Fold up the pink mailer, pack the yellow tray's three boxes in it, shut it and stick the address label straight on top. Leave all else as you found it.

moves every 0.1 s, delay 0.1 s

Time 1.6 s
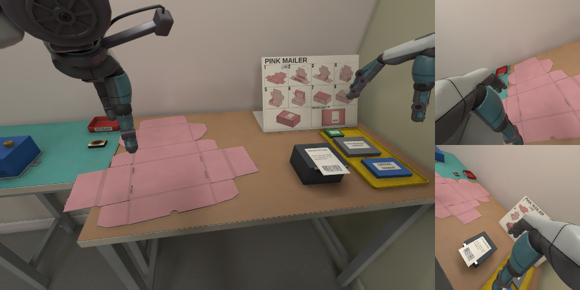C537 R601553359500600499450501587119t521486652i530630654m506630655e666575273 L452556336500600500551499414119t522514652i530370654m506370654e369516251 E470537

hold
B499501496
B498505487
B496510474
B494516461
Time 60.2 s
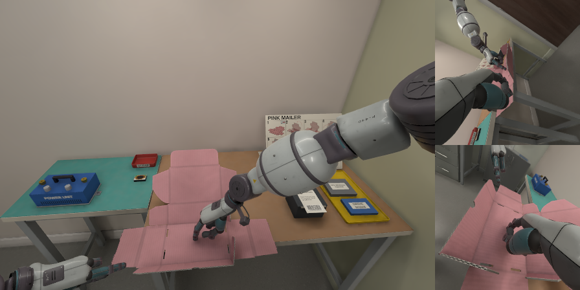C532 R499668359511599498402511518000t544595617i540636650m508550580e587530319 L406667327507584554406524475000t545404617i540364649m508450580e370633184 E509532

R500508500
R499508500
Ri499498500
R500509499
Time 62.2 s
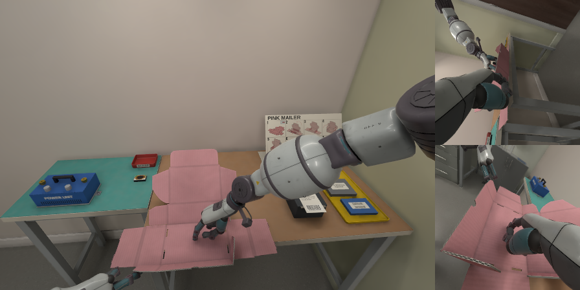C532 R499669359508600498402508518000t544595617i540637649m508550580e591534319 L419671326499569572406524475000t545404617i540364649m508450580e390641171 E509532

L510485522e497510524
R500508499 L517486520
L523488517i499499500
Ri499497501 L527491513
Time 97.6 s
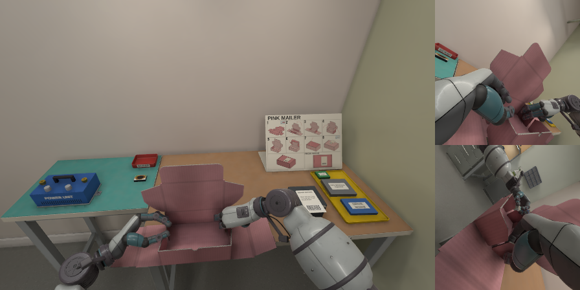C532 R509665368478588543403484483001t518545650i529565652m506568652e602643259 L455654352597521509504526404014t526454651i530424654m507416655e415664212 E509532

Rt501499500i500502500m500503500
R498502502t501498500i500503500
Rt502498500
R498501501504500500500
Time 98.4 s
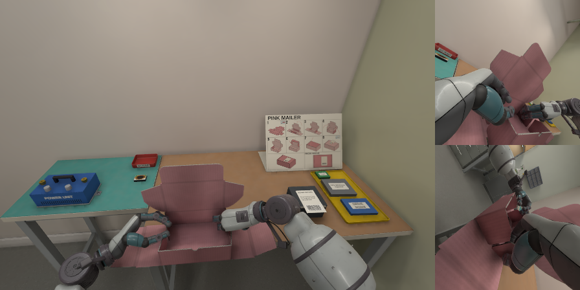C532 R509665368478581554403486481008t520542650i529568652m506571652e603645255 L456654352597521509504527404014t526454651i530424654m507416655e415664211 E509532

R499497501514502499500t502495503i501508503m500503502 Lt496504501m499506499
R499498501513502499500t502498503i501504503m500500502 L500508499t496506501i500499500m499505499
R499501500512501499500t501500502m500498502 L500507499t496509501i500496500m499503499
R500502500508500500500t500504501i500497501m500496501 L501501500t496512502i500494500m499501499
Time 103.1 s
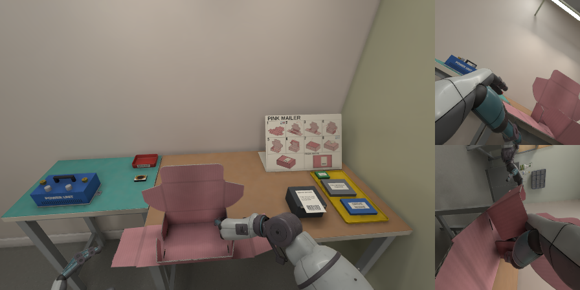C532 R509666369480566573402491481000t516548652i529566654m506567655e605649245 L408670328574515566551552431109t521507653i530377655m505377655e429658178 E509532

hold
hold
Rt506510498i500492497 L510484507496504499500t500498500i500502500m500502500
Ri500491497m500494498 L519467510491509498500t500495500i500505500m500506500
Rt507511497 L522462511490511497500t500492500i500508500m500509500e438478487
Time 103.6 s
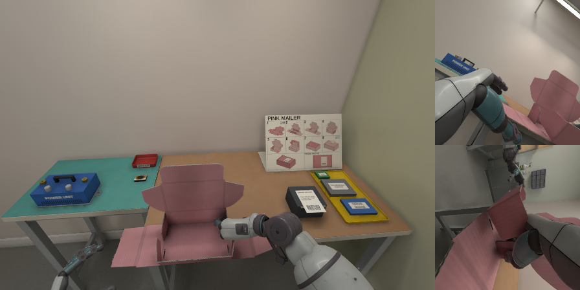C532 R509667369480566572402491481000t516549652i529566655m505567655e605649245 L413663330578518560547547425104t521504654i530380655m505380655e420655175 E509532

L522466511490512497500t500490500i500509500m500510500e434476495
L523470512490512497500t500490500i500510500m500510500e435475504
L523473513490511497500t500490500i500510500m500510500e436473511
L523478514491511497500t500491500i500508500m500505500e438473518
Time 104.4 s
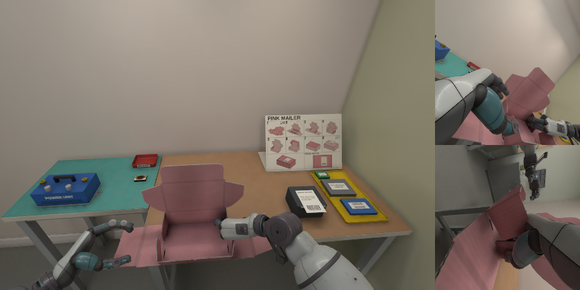C532 R509667369480566572402491481000t516549651i529566655m505567655e605649246 L433643336594523526521520404071t521488654i530397655m505398655e373635185 E509532

L522500517493509498500t500499500i500501500e471485536
L524505517494506499500t500499500i500502501m500501500e481492534
L525507519496504499500i500499500m500499500e489498532
L525510520497504499500t500499500e494502531
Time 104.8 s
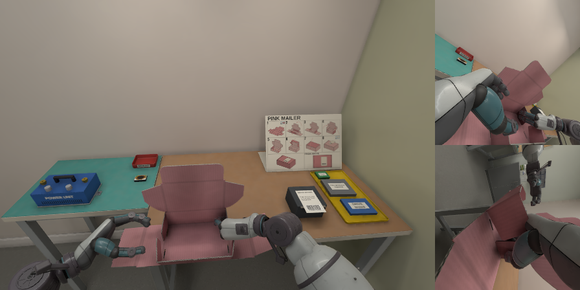C532 R509667369480566572402491481000t516549651i529566655m505567655e605649245 L443643342597521512510510401068t521487653i530399655m505398654e360629201 E509532

L522512519497503500500e497503529
L516513514497503500500
L510513510497503500500
L505513507
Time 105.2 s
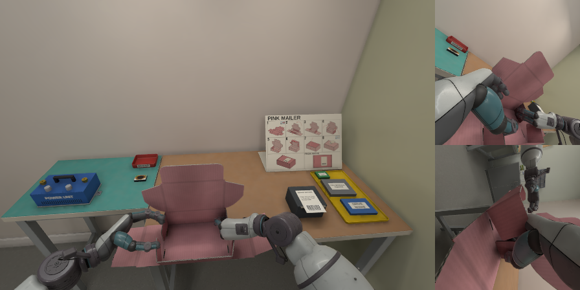C532 R509667369480566572402491481000t516549651i529566655m505567655e605649245 L452647347598520506505506400069t521486653i530398654m505397654e359630213 E509532

L503513504
L502513502
L502512503t500499499i500501500m500501500
L503508503t500497500i500502500
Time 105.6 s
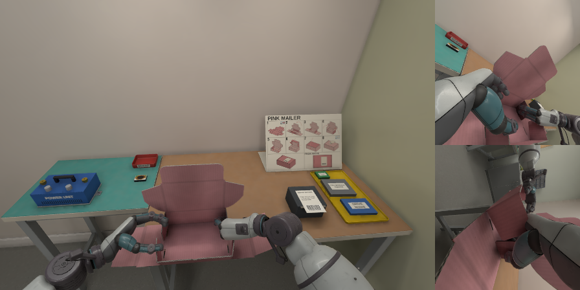C532 R509667369480566572402491481000t516549651i529566655m505567655e605649246 L453651348598521505504505400068t522486653i530398654m506397654e361633214 E509532

Rt505508498i500493497m501495498 L506506503t499492500i500506500m500502500
R499520504t502503499i500498499m500498499 L510505504t499489499i500508500m499504500
R499518503t500499500i500501500m500501500 L513505505t499492499i500505500
R499511502 L512505505t498496500i500501500
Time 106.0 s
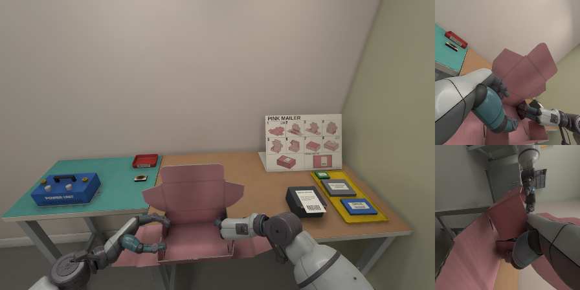C532 R509667369480567572402491481000t515548651i529567655m505567655e605649246 L456652348598521506505506400058t524481653i530405654m507399654e362634215 E509532

R499502501 L509504504t498500500i500497500m499501500
R499493499503501500500t501499500i500501500m500501500 Lt498501500m499499500
R499485498501501500500t501497500i500503500m500503500 L502503501t498501500i500497500
R499477498498501500500t502493501i500508500m500508500 L501503500499500499500i500498500
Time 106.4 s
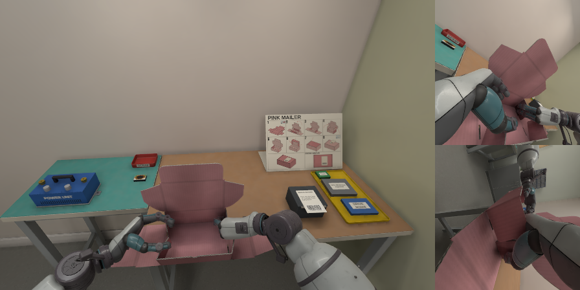C532 R509665368481568570402492481003t516546652i529568655m505569655e605648245 L459652348598521505504506400059t523481653i530403654m507401654e362634215 E509532

R500475498495501500500t504488501i500511500m500511500 Lt499502500i500498500
R500474499494501499500t504487501i501512500m501512500 Lm499499500
R500473499493500499500t503488501i501511500m501511500
R500475498493500500500t501489501i500511500m500510500e499492516 Lt499501500
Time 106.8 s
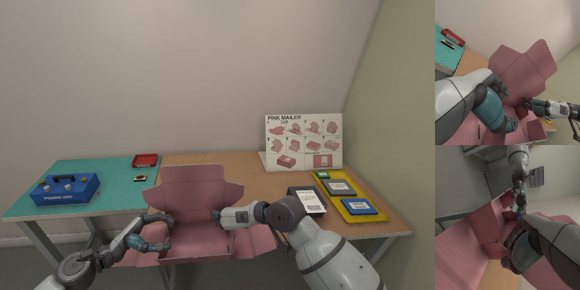C532 R509652367482574565402491483032t520531653i530583655m506583655e607644253 L459652348598521506504506400062t522483653i530400654m507400654e363635215 E509532

R500477497493501500500t501489500i500511500m500510500 Li500499500
R501483496493501499500t501493500i500507500
R503487496493501500500t501502500i500499500m500499500 Lt499496500i500504500m499503500
R506493496492504506500t500501500i500499500m500500499 L500504501500500500500t499491499i500507500m499504500
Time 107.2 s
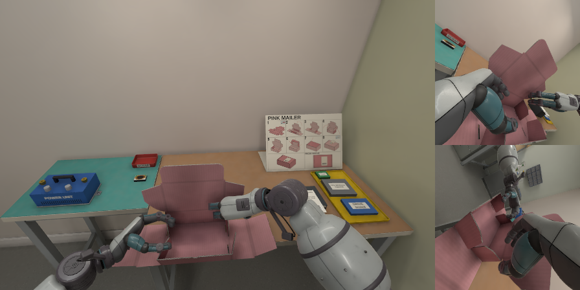C532 R510644365483580558402491485051t521522653i530592655m506593655e607642257 L459652348598521505504506400063t522483653i530400654m507400654e363635215 E509532

R510497496492507512500t500497500i500504500m500504500 L500504501501500500500t500487499i500510500m499505500
R516500493492509514500t500491500i500509500m500508500 L500503500501500500500t500486498i500509499m499505499
R521499491493510515500t500489500i500510500m500510500 L500503501t499491499m499505500
R524499491493510515500t500489500i500510500m500510500 L500503502501500500500t499499500i500501500m499503500
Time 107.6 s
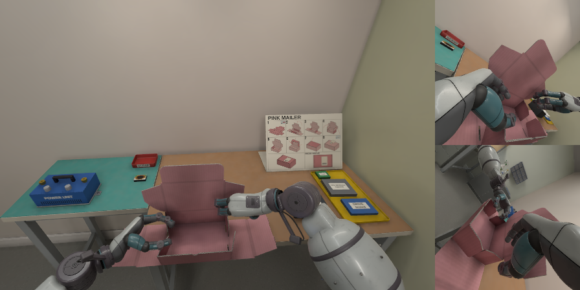C532 R515642362475583551404473498059t521518653i530597655m506597655e608644252 L459652348598521506504508400041t523469652i530411654m507405654e365636214 E509532

R526501490493509514500t500489500i500510500m500511500 Lt499504501i500497501
R528501489493509514500t500489500i500511500m500511500e505509466 L500502502501500500500t499506501i500496501m499500500
R527501489492510514500t500489500i500511500m500511500 L500502503501500500500t499506500i500496500
R524502490492510514500t500489500i500511500m500510500 L500502503501500500500t499505500m499499500
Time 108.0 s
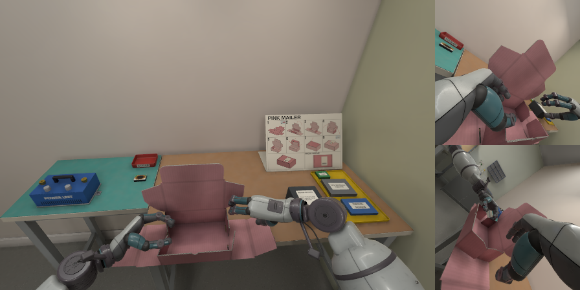C532 R526641357464581546413453515088t521504653i530611655m506611655e611647238 L459652349597521507504511401044t523473653i530409655m506407654e366638214 E509532

R521502490493509514500t500489500i500510500m500510500 L500502503501500500500i500498500
R518504491493509514500t500491500i500509500m500509500 L500503503501500500500t499503500m500498500
R517505491493510514500t500496500 L500503503501500499500i500499500
R516507490493510514500i500501500 L500503503501500499500i500499500
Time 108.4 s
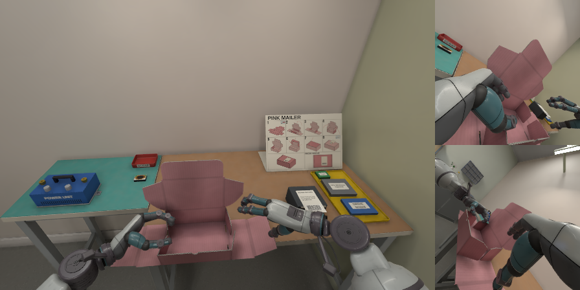C532 R534642353453577543428439533115t521490653i530626655m505624655e611651224 L459652351597521507504513401050t523477653i530406654m507406654e368639215 E509532

R516509489493510514500 L500503502501500500500m499499501
R516510489493510514500
R515511490493509514500 L500503501t498501500
R514512490493509515500 Lt498501501i500499500
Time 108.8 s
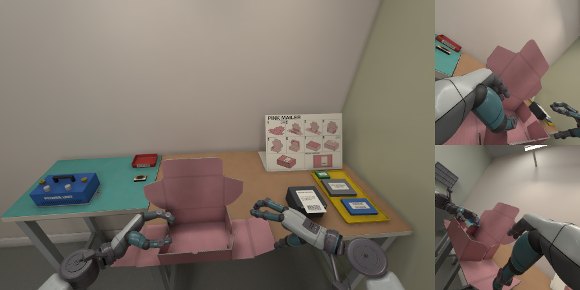C532 R541645348443571542449430550113t521491653i530623656m505625655e608654210 L459652351597521507504514401052t524477653i530406654m507405655e369641215 E509532

R513513490492510514500
R512513491492510514500
R511513493493510514500
R509514495493509514500
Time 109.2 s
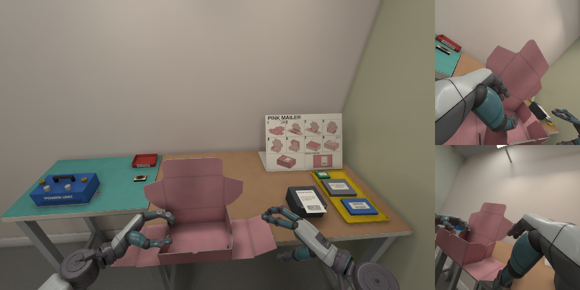C532 R546649343434562543473428564114t521490653i530623656m505625655e601657197 L459652351597521507504514401053t523478654i530405654m507405655e369641215 E509532

R507514496493509514500
R506513498493510514500
R504513499492510514500e474507484
R503513500492510514500e475506487
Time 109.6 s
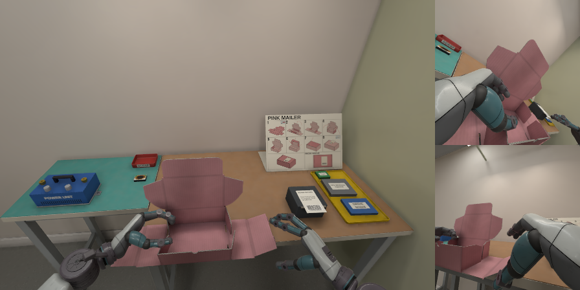C532 R549655342428552547499432574114t521490653i530623656m505625655e592660188 L459652351597521507504514401053t523478654i530405654m507405655e369641215 E509532

R502514501493510514500
R501515501493510514500
R501516501493510514500
R501516501493509514500
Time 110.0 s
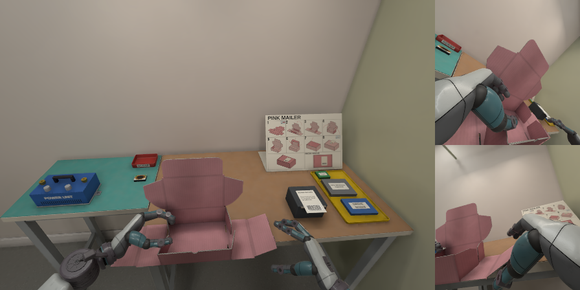C532 R550660342425542552524444579114t521490653i530623656m505625655e581662182 L459652351597521507504514401053t523478654i530405654m507405655e369641215 E509532

R501515501493509514500
R500516501492510514500
R499515500493509513500e493499490
R499509500496506507500e501498494
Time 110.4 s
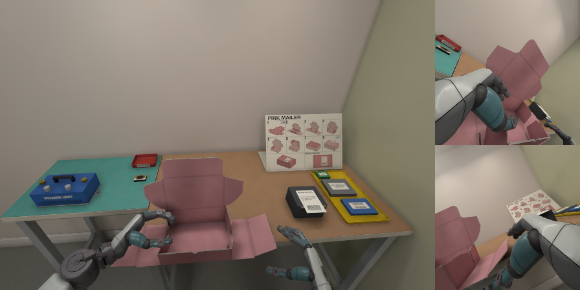C532 R550666343425531558546460580114t521490653i530623656m505625655e572663178 L459652351597521507504514401053t523478654i530405654m507405655e369641215 E509532

hold
hold
R500501501500500500500
hold
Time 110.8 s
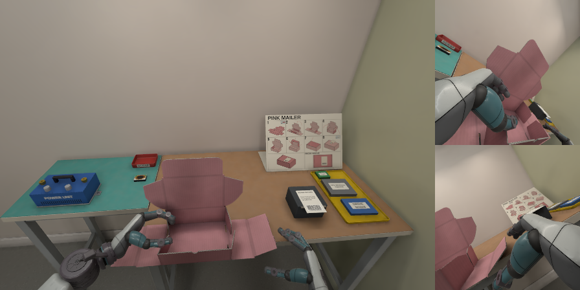C532 R550668343426530561550464579114t521490653i530623656m505625655e572663177 L459652351597521507504514401053t523478654i530405654m507405655e369641215 E509532

hold
R500500500 L500500501500500500500
hold
hold
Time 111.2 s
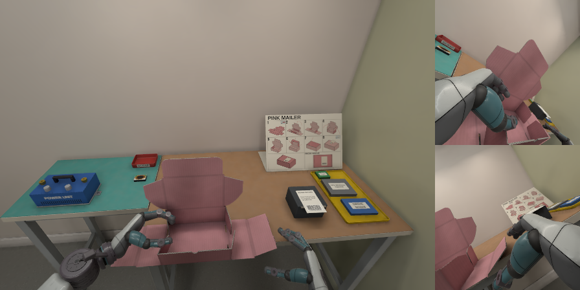C532 R550668343426530561550464579114t521490653i530623656m505625655e572663177 L459652351597522507504515401053t523478654i530405654m506405655e369641215 E509532

hold
L500500500500500500500
hold
hold
hold
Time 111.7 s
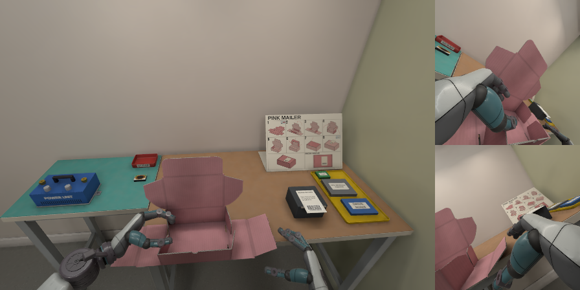C532 R550668343426530561550464579114t521490653i530623656m505625655e572663176 L459652351597522507504515401053t522478654i530405654m506405655e369640215 E509532

L500500500
hold
hold
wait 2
R497503508i500503499m500501500 L500502500499500500500t499501500
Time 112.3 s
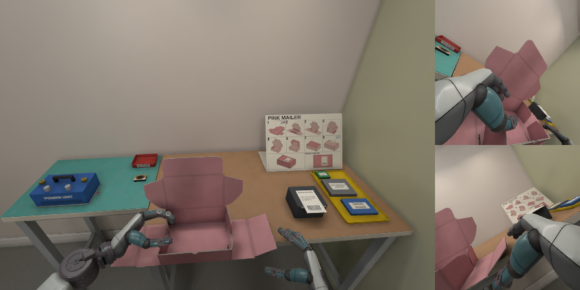C532 R550668343426530561550464579114t521490653i530623656m505625655e572663177 L459652351597522507504515401053t522478654i530405654m506405655e369640215 E509532

R495505517501500499500m501500500 L499504499498500499500t499503500i500497500m500497500
R495504521e503504520 L499504500498500499500t499506500i500495500m500495500
R496503521501500500500i500504499e507503520 L500503500t499507500i500494501m500495500
R497501522500500500500 L500502500498500500500t498506499i500496500m499495499
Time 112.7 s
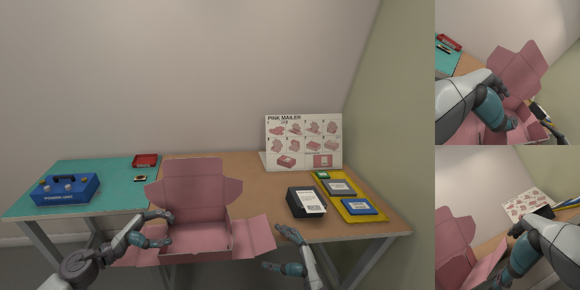C532 R549669349426529561550463578114t521490653i530623656m506626655e572664182 L459652351598521507504513401058t523480654i530402654m507402655e369640215 E509532

R497500523499500500500t500503501i500503499m499499500 Lt498505499m498497500
R498498519498500500500t500505501i500498500m499495500 Lt497504500m498498500
R497497512497500500500i500497500 L500503500t497502500
R497489506496499500500i500500499m500497500 Lm498499500
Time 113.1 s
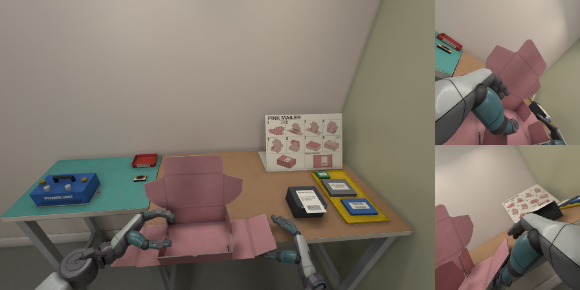C532 R547669358426530560550464579111t521493654i530623656m506624655e575665191 L458652351597521506504512401068t523487653i530398654m507398654e367639216 E509532

R496483501495498500500t500502499i500502498m500497500
R495480500495498499500t500503500i500500498m500495500e486503504 Lt496500499m498499500
R493479500494497499500t501503500i500506498e493502506
R490479501494495498500t501504500i500510497m500495500e507500509 Lm498500500
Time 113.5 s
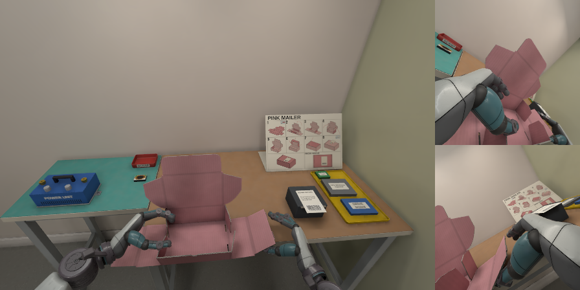C532 R546663359425534556548469582101t520497653i529618657m505618655e573666194 L458652351597521507504512401069t523487653i530398654m506397654e367639216 E509532

R488482501495493498500t501505500m500495500 Lt496500500
R485484500495492498500t501507500m500495500 Lm498501500
R482484500495491497500t502504500m500495500 Lt497498500i500502500m499501500
R479485500496491497500t502503500m500495500 Lt499494500i500505500m500505500
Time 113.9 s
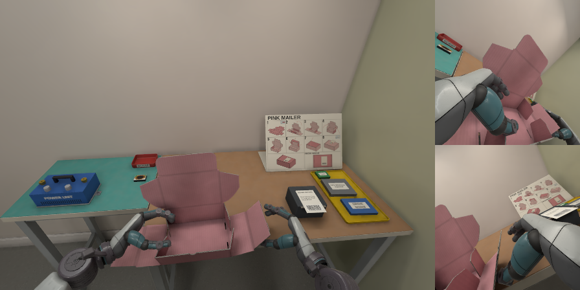C532 R539654358420542544537476590094t519505653i529628654m506611655e578665201 L458651351597522507504512401068t522486653i530398654m506398654e367639216 E509532

R479487500496491497500t502502500m500496500 Lt499491500i500508500m500508500
R480489499497492497500t502499500i500497501m500499500 L500504500500500499500t499489500i500510500m499510500
R483490499498493498500t502503500i500493502m500499500 L500504501t499489500i500511500m499510500
R490495499499495499500t502509500i500489502m500497499 L500505501501500499500t499491500i500511500m499511500
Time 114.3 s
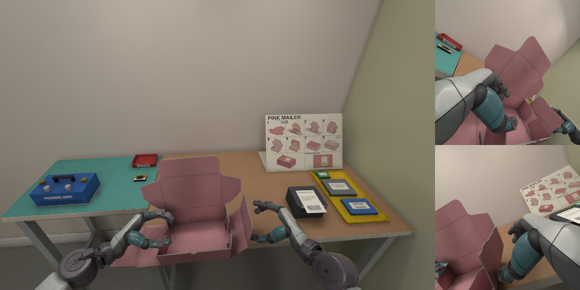C532 R532649357418547533525478594088t520509653i529627654m506607655e581665206 L458652351597521507504512401052t523478653i530407654m507406654e368639215 E509532

Rt502512500i500489502m500495500 L500505501t498491500i500504500m499510500
Rt502511500i500492501m500495500 L500506501500500500500t498497500i500504500m499504500
Rt502508500i500493500m500497500 L500506501500500500500t498497500i500504500m499503500
Ri500494499 L500507501500501500500t499499500i500501500m499501500
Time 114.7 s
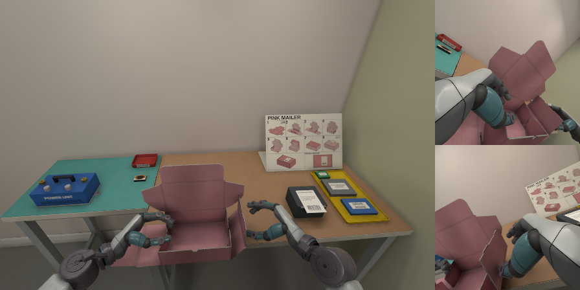C532 R529648357417548529521479596068t521520653i529614657m506603654e583664208 L458653351597521507504514401031t523468653i530416654m507417654e370641215 E509532

Rt500485500i501499499m500505500 L500508501500501499500t499493498i500504499m499503499
Rt500481499i501497498m500505500 L501508501500500499500t499488497i500507498m499506499
Rt500481499 L501507501t499488497i500508498m499506499
Rt501488499i500498499
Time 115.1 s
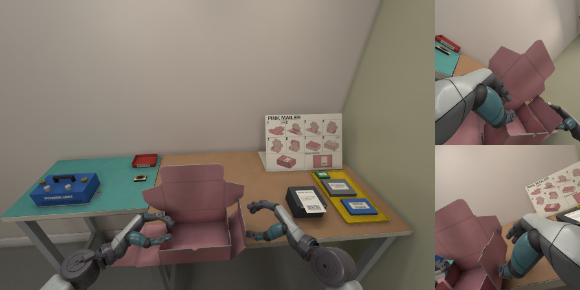C532 R529648357417548529521479596074t521513653i530609655m506606654e583664209 L458653352597521507503517401021t524461652i530422653m507419654e372643215 E509532

hold
Lt498501500m499503499
R499500501t502498500 Lt498504501i500498501m499502499
R497500501t501500500i500498500m500498500 Lt498506502i500496502m498501500
